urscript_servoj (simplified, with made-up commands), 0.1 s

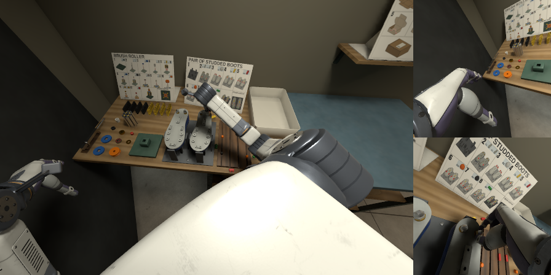R joints 18 32 -8 105 1 -102 63, 530 -414 131, 0 1 -100, 51 -86 -1, 4, tips 15 33 124, 16 59 125, 7 45 63, -10 42 56, -22 41 51. L joints 19 18 -10 135 12 -102 28, 496 198 253, 18 -9 -98, -98 -8 -18, 96, tips 15 12 123, 21 -106 124, 4 -106 125, -13 -107 122, -28 -104 102. Torso joints 818. Base. Head -40 54. Camera 106 -46 672, 45 -37 -81, -64 -77 0
right: servoj([0.3105, 0.5550, -0.1323, 1.8343, 0.0104, -1.7858, 1.1002])
right: rq_move(245)
right: set_thumb([0.015, 0.033, 0.124])
right: set_index([0.016, 0.059, 0.125])
right: set_middle([0.007, 0.045, 0.063])
right: set_ring([-0.010, 0.042, 0.056])
right: set_little([-0.022, 0.041, 0.051])
left: servoj([0.3273, 0.3156, -0.1766, 2.3523, 0.2106, -1.7822, 0.4804])
left: rq_move(0)
left: set_thumb([0.015, 0.012, 0.123])
left: set_index([0.021, -0.106, 0.124])
left: set_middle([0.004, -0.106, 0.125])
left: set_ring([-0.013, -0.107, 0.122])
left: set_little([-0.028, -0.104, 0.102])
set_torso([0.818])
set_base([0.000, 0.000, 0.0000])
set_head([-0.6895, 0.9479])

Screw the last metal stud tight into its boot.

right: servoj([0.4104, 0.4475, -0.1578, 1.7234, -0.1805, -1.9816, 1.3129])
right: rq_move(255)
right: set_thumb([0.018, 0.045, 0.121])
right: set_index([0.018, 0.048, 0.122])
right: set_ring([-0.011, 0.043, 0.056])
right: set_little([-0.021, 0.041, 0.052])
left: servoj([0.3270, 0.3150, -0.1768, 2.3538, 0.2105, -1.7827, 0.4810])
set_base([0.000, 0.000, 0.0001])
